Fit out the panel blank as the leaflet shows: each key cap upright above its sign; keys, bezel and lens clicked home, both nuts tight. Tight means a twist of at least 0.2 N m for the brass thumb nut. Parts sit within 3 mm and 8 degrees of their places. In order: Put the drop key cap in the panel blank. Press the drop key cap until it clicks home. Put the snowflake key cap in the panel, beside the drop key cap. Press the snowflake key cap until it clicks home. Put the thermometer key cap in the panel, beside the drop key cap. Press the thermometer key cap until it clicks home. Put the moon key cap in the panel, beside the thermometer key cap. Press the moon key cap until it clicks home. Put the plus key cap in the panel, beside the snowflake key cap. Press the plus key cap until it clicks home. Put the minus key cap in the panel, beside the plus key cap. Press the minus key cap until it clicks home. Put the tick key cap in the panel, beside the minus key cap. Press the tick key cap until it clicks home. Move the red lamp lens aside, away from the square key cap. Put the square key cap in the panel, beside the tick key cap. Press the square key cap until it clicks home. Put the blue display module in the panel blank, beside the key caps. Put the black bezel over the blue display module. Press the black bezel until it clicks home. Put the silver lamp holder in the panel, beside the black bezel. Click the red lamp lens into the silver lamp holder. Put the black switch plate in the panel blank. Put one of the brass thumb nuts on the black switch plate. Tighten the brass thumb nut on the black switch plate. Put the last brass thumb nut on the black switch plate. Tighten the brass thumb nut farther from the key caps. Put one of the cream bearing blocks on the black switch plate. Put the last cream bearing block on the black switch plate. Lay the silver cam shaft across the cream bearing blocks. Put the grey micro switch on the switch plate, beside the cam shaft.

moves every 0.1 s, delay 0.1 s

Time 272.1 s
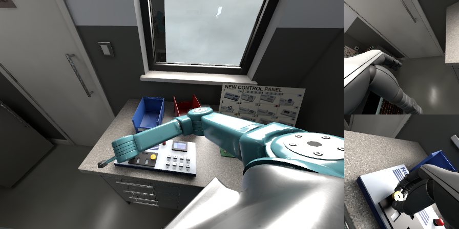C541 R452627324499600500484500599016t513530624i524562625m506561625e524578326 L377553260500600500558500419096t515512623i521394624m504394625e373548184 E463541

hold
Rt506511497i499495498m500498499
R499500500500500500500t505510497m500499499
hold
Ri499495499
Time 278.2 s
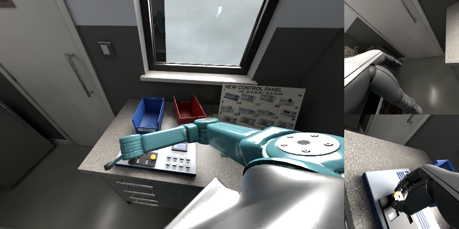C541 R452627324499600500458500591017t515530624i524562625m506562625e533586324 L377553260500600500558500419096t515512623i521394624m504394625e373548184 E463541

R500500500500500500500m500496499
hold
hold
hold
R499500500500514499500t503508498i499497499m500497499
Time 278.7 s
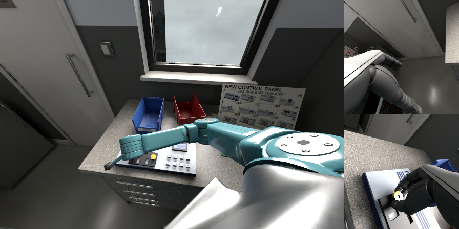C541 R452627324499600500458499591017t515530624i524562625m506562625e533586324 L377553260500600500558500419096t515512623i521394624m504394625e373548184 E463541

R499500500500523498500t501502500i500499500m500499500
R498500500500502498500t500499500i500501500m500501500
R499500501500472499500t500499500i500502500m500502500e521489514
R500501501499452499500t500499500i500503500m500502500
R502501501499443499500t500498500i500503500m500503500
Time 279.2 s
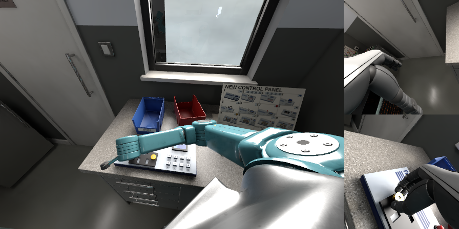C541 R452627324500600500449500586021t516528625i524564625m506564625e537583326 L377553260500600500558500419096t515512623i521394624m504394625e373548184 E463541

R502501501500441500500t499498499i500503500e535471521
R501500500500442500500
R500500500499448500500m500502500e510467516
R500500501499455500500i500501500
R500500502499458500500t500500501
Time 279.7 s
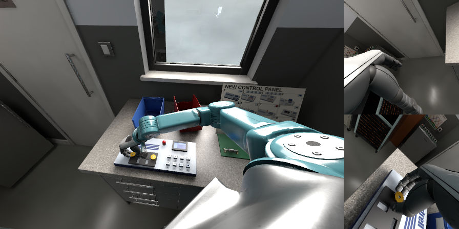C541 R452627324501600501400501503026t515525624i524567625m506567625e547568335 L377553260500600500558500419096t515512623i521394624m504394625e373548184 E463541

R500500502499458500500
R499499501499458500500
R499499500500455500500
R499500500500448500500
R499500500500443500500
